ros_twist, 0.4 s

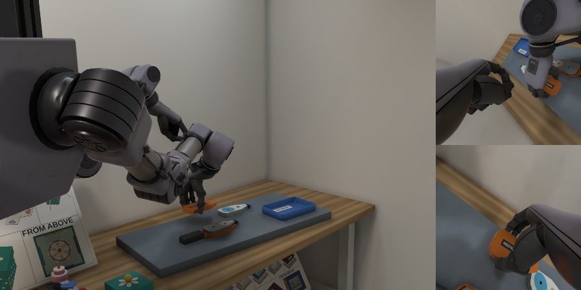R 653 -14 81, -3 1 -100, 40 92 0, 50, tips 15 13 124, 23 77 126, 5 77 125, -13 77 122, -33 72 109. L 664 69 262, 5 13 -99, -73 69 5, 0, tips 33 -78 94, 26 -110 121, 5 -40 64, -11 -38 59, -27 -36 54. Base. Camera -490 -671 543, 88 43 -21, 44 -90 -3

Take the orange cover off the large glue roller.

right_twist: {linear: {x: -0.030, y: 0.032, z: -0.079}, angular: {x: 0.03, y: -0.04, z: -0.03}}
right_gripper: {position: 0.035}
right_thumb: {thumb_x: 0.000, thumb_y: 0.000, thumb_z: 0.000}
right_index: {index_x: 0.000, index_y: 0.000, index_z: 0.000}
right_middle: {middle_x: 0.000, middle_y: 0.000, middle_z: 0.000}
right_ring: {ring_x: 0.000, ring_y: 0.000, ring_z: 0.000}
right_little: {little_x: 0.000, little_y: 0.000, little_z: 0.000}
left_twist: {linear: {x: 0.000, y: 0.000, z: 0.000}, angular: {x: 0.00, y: 0.00, z: 0.00}}
left_gripper: {position: 0.000}
left_thumb: {thumb_x: 0.000, thumb_y: 0.000, thumb_z: 0.000}
left_index: {index_x: 0.000, index_y: 0.000, index_z: 0.000}
left_middle: {middle_x: 0.000, middle_y: 0.000, middle_z: 0.000}
left_ring: {ring_x: 0.000, ring_y: 0.000, ring_z: 0.000}
left_little: {little_x: 0.000, little_y: 0.000, little_z: 0.000}
cmd_vel: {linear: {x: 0.000, y: 0.000}, angular: {z: 0.000}}
